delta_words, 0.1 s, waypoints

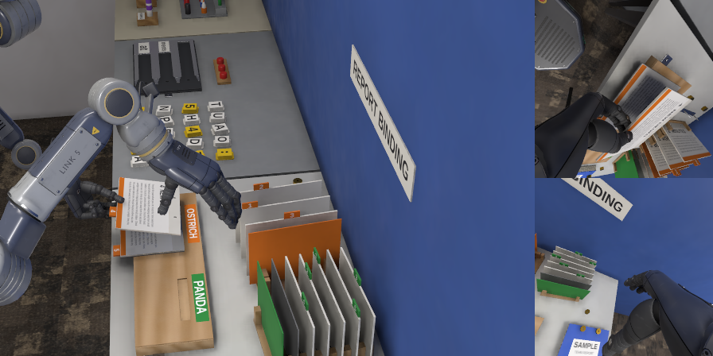R -116 816 1054, 0 100 0, 99 0 -12, 96, tips 15 -12 123, 21 106 124, 4 106 125, -13 107 122, -28 104 102. L -355 1164 1534, 98 5 -18, 5 -100 -1, 0, tips 15 -40 124, 23 -54 125, 7 -53 125, -10 -43 56, -22 -41 51. Base. Camera 2135, 0 58 81, 100 0 0

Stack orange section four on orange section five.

R near 1 L right 1 down 10 near 1 tipaway 2 ccw 3 open 1t499477490i498510496m498511494r500500500l500500500 B500500500
